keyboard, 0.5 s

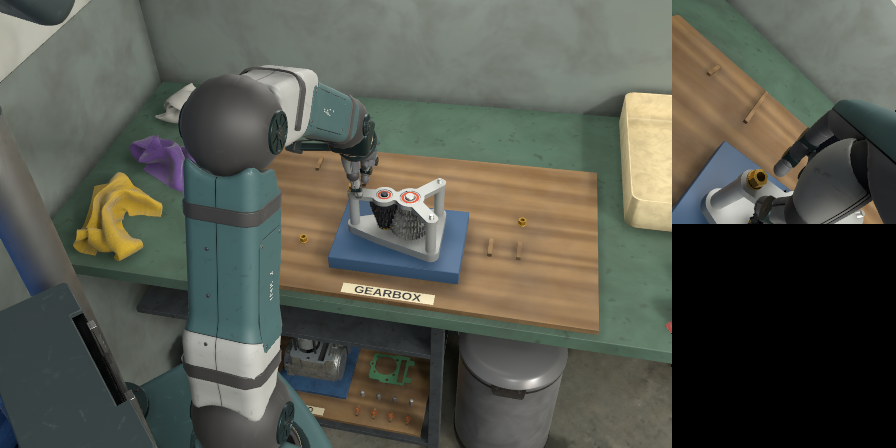R -11 783 968, 0 100 0, 31 0 95, 13, tips 15 28 124, 15 67 126, 6 44 74. Base. Camera 930, -5 67 74, 100 7 0

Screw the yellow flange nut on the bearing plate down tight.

> a29 s2 q3 x1 thumb 1 1 0
